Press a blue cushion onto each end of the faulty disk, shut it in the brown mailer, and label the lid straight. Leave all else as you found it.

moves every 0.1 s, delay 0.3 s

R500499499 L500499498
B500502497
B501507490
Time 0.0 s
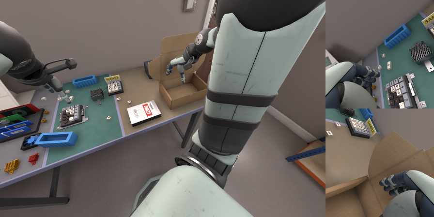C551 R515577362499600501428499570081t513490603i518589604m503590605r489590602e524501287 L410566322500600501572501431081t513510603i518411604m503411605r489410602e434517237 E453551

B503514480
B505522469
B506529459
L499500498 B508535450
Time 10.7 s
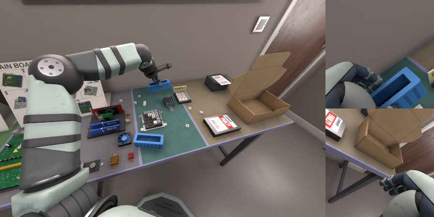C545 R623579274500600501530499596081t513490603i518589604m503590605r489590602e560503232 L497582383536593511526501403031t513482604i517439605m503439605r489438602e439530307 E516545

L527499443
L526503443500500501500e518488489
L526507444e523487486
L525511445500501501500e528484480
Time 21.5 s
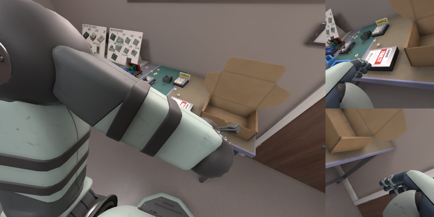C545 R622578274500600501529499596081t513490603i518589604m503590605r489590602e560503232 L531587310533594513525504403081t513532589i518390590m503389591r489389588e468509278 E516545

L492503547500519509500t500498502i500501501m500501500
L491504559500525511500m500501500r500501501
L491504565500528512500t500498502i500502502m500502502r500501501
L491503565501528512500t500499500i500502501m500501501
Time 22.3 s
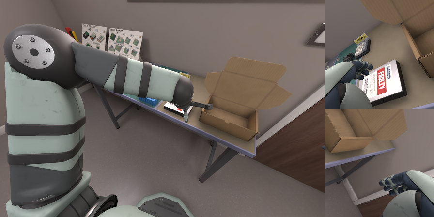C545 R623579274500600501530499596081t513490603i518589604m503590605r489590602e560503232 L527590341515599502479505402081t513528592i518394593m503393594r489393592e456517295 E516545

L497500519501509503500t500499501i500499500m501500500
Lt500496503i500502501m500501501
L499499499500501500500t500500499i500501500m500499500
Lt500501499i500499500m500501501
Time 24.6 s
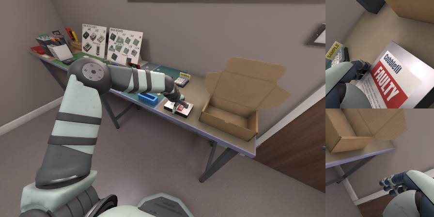C545 R623579274500600501530499596081t513490603i518589604m503590605r489590602e560503232 L523611364500600500446500416081t512527593i518395594m503394595r489394592e456533309 E516545

hold
L499498500
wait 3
Lt500498502i500503503m500503503r500504503
Lt500496503i500505504m500505504r500506504
Li500506504m500505504r500506504
Lt500497502i500502500m500506503r500505504
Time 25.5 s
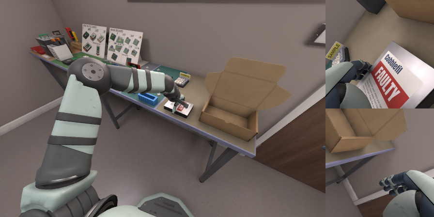C545 R623579274500600501530499596081t513490603i518589604m503590605r489590602e560503232 L523610365500600500446500416081t512527593i518395594m503395595r489394592e456532309 E516545

Li500501500m500506504r500505503
Lt500498502m500505504r501500500
Lt500497502i500499500m500500499r500499499
L499500499t500497502i500499499m500499498
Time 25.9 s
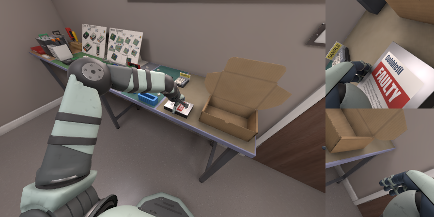C545 R623579274500600501530499596081t513490603i518589604m503590605r489590602e560503232 L523610365500600500446500416081t512522597i518398596m503401600r489401597e456532309 E516545

Lt500496502
hold
Lt500492503i500503502m500503501r500502501
Lt500496502m500502501
Lt500497501m500502501
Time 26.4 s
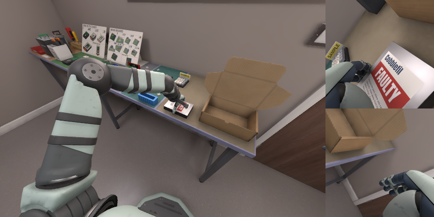C545 R623579274500600501530499596081t513490603i518589604m503590605r489590602e560503232 L523610365500600500446500416081t512517600i518398596m503401600r489401597e456533310 E516545

Lm500503501
Lt501496501
hold
Lt500496502
Lt500495502i500503501m500503501r500501501
Lt500494502m500504501r500502501
L499500499t500492502
Li500503501r500503501
Lt500492503i500504502m500505501
Lt500491503
Lt500490503m500506501
Lt500488503i500505502
L499501499t500488503i500506503m500507502r500503501
Lt500487503
Lt500486504i500506503
Lt500485504i500507503m500508502
Lt500483504i500508504m500509502
Lt501482504r500504501
Lt501480504i500509504
hold
Lt501478504i499510504m500510502r500503501
hold
Lt501476504i500511504m500511502
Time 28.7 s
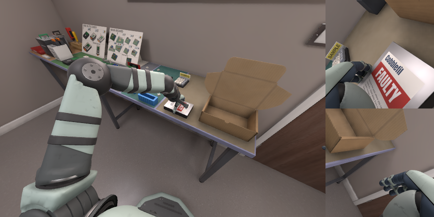C545 R623579274500600501530499596081t513490603i518589604m503590605r489590602e560503232 L523610365500600500446500416081t512512601i518402597m503403601r489402597e456533310 E516545

hold
Lt501474504i500512505m500512503r500504502
hold
Lt501472504i500513505r500505502
L499500499t501471504m500513503r501506502
L499496499t501470503i500514505
L500489499500500500500t501468503i499515505m500514502
L500474499
L500457499501500500500t499466503i499515505m501515502r500506503
L496446500505503501500
L492446501509507502500t499464502i500516505r500507503
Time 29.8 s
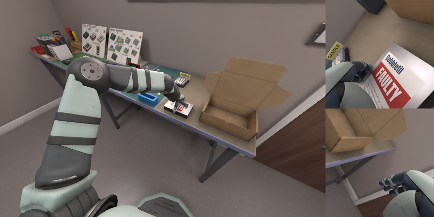C545 R623579274500600500530499596081t513490603i518589604m503590605r489590602e560503232 L523608364500600500446500416081t513512601i518402598m503403601r489403597e455530308 E516545

L484454504516512503500t499462502i500517505r501509503
L478464506522516504500
L474472507524519505500t499460501i500518505m500516502
L474477506525519506500
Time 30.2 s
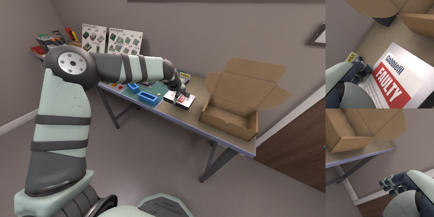C545 R622579274500600501530499596081t513490603i518589604m503590605r489590602e560503232 L521591365499600506442504419081t513512602i518402598m503403601r489402598e453524302 E516545

L475481505525519506500t498458501i500519506m500517503e462502493
L475483505524519505500t498457500i500520506m501518502r500509503e459507495
L475486506524519505500t498456500r500510503
L474488507524519505500t497455499i499521506
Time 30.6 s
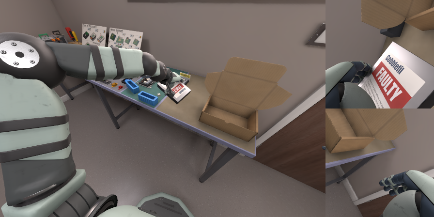C545 R623579274500600501530499596081t513490603i518589604m503590605r489590602e560503232 L512579369498592539423523440081t514511602i518402598m503403601r490403598e440518296 E516545

L475492506524518506500t497454499i499522506m500519502
L475493506524518505500t497453498i500523506
L476496506524518505500t497452498m500520502
L476499507524518505500t497451497i500524506r501511504
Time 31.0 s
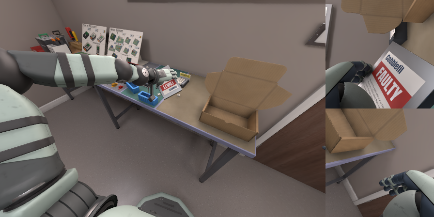C545 R623578274500600501529499596081t513490603i518589604m503590605r489590602e560503232 L502573373506573568409532473081t514511602i518402598m504403601r490403598e423522294 E516545

L476501508524518506500
L476502508523518506500
L476503507523518505500
L477505507523518505500t496451497m501522503r500513504
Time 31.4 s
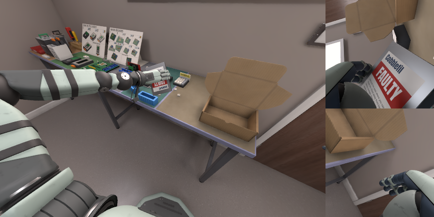C545 R623578274500600501529499596081t513490603i518589604m503590605r489590602e560503232 L493571377521547586405529508081t514511602i518402597m504403601r490402598e408532294 E516545

L477511508523518505500
L480517508521516504500
L487519504514510503500
L495514500506504501500
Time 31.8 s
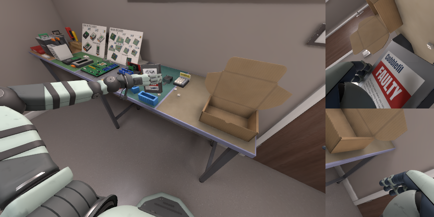C545 R623578274500600501530499596081t513490603i518589604m503590605r489590602e560503232 L482573381544517588410511543081t514510602i519401597m504402601r490402598e401545298 E516545

L500506498t495451497
hold
hold
L501498499500500500500
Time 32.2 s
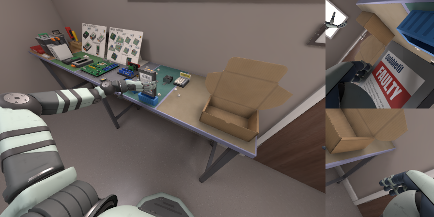C545 R623578274500600500530499596081t513490603i518589604m503590605r489590602e560503231 L477580383554505584416500554081t514510602i519401597m505402601r490402598e402551300 E516545

hold
L500498498t494452497
L499499499
L498501500501499501500
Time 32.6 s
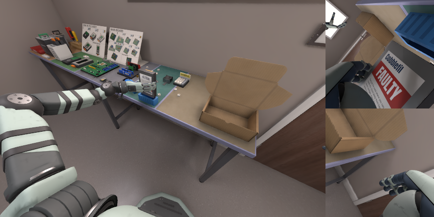C545 R623578274500600501530499596081t513490603i518589604m503590605r489590602e560503232 L477581384554505584416500554081t514510602i519401597m505402601r490402598e402551301 E516545

L498502501
L499503500500499501500
L499503499t494452497r501514504
L500503498
L500503498
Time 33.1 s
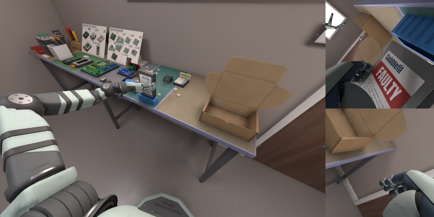C545 R623578274500600501530499596081t513490603i518589604m503590605r489590602e560503232 L477582384553505584416498553081t514510602i519401597m505402601r490402598e402552301 E516545

L501504499
L501504499
L501504498
L500503498
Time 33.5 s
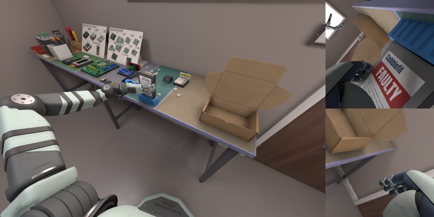C545 R623578274500600501530499596081t513490603i518589604m503590605r489590602e560503232 L476585384553505585415498553081t513510602i519401597m505402601r491402597e402553302 E516545

L500504498
L500504499
L500504498t495453497r500515505
L501503498
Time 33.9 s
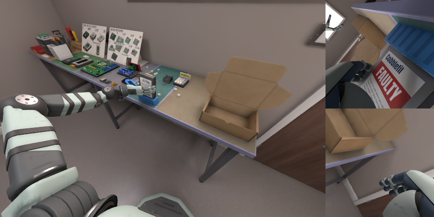C545 R623578274500600501530499596081t513490603i518589604m503590605r489590602e560503232 L476587384553505585415498553081t513510602i519401597m505402601r491402597e403554303 E516545

L501504498
L500504499
L500504499e499506501
L500505499
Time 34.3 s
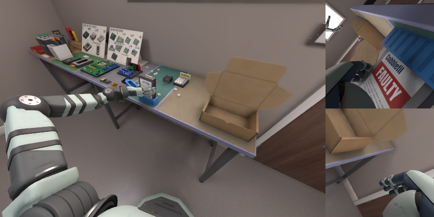C545 R623578274500600501530499596081t513490603i518589604m503590605r489590602e560503232 L476589384553505585415498553081t512510602i519401597m505402601r491402597e403555303 E516545

L500506499t497454498m500523503r501516505
L500506499
L500507500
L500508500
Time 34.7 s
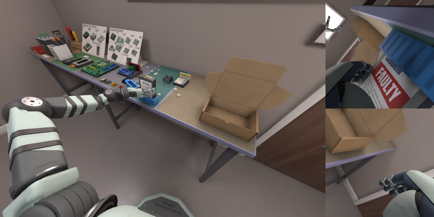C545 R623578274500600501530499596081t513490603i518589604m503590605r489590602e560503232 L477591385553504585415499553081t511510602i518401597m504402601r490401597e403557304 E516545

L501509500
L500510500
L500511500t501454498r502517505
L500512500
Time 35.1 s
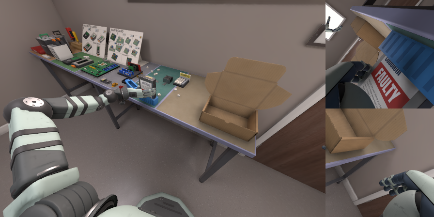C545 R623578274500600501530499596081t513490603i518589604m503590605r489590602e560503233 L476591385553504585415499553081t509510602i517401597m503402601r489401597e403557305 E516545

L500499500500500500500
L501498501500500501500t503454499
hold
hold
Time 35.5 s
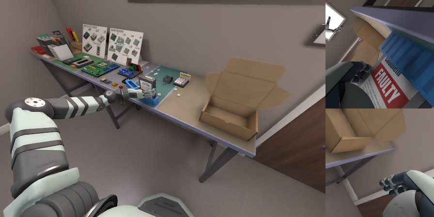C545 R623578275500600501530499596081t513490603i518589604m503590605r489590602e561503233 L477592385553503585415499553081t509510602i516401597m502402601r488402597e403558305 E516545

hold
hold
L500500499499500501500
L500496499499499502500
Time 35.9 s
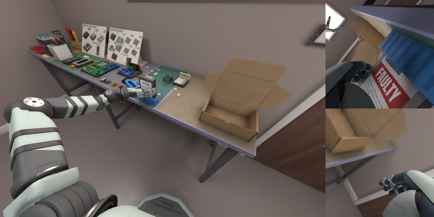C545 R623578274500600501530499596081t513490603i518589604m503590605r489590602e560503232 L477591385553503585415499553081t511511602i518402597m503402601r490402598e403557304 E516545

L500488500r500517505
L500471500499499500500
L500455500497499497500
L497456502489494492500
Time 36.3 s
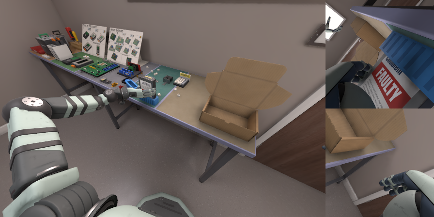C545 R623578274500600501530499596081t513490603i518589604m503590605r489590602e560503232 L476591384553505585415498553081t512511602i518402597m503402601r490402598e403556304 E516545

L494469506480489487500
L492482509475487484500
L492488509475487484500t494454498
L491492509475487484500
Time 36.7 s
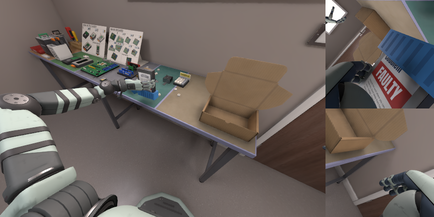C545 R623578274500600501530499596081t513490603i518589604m503590605r489590602e560503232 L476578385550509586413506550081t516511602i518402597m504403601r490403598e401550300 E516545

L492491508475487483500
L491492509475487483500t493454498m501522502
L491491509475487483500
L490493510475488483500e500500500
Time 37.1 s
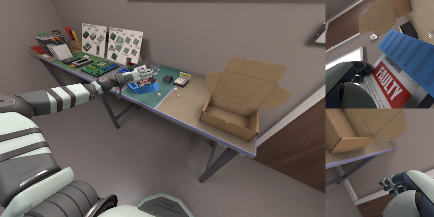C545 R623578274500600501530499596081t513490603i518589604m503590605r489590602e560503232 L471574390537534586412544521081t516511602i518402597m504403601r490403598e398550297 E516545

L491493510475488482500t492454498e501501502
L490495510476488482500
L490494510477489480500
L490495510478490479500
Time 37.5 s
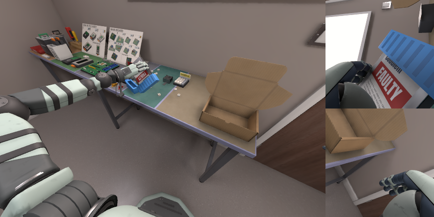C545 R623578274500600501530499596081t513490603i518589604m503590605r489590602e560503232 L468572394534553578423563490081t515511602i518402597m504403601r490403598e398549296 E516545

L490496510479490478500
L489498510481490477500
L488498510482490476500
L488499510484490475500
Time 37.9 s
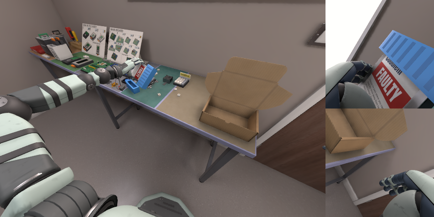C545 R623578274500600501530499596081t513490603i518589604m503590605r489590602e560503232 L464572399540567562447572456081t511511602i518402598m504403601r490403598e398550297 E516545

L489499509485491475500
L489501509486491474500
L489502509487491473500t499455499r500517505
L489503509489491473500
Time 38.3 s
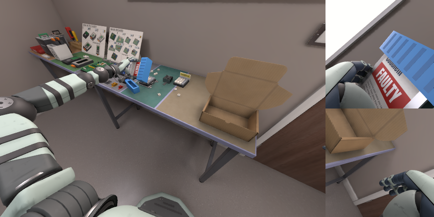C545 R623578274500600501530499596081t513490603i518589604m503590605r489590602e560503231 L459572404558565550484568429081t510511602i518402598m503403601r490402598e399554299 E516545

L490503508490491473500
L490503508490491472500
L491503508490491472500t501455499r500518505
L491503508490491473500
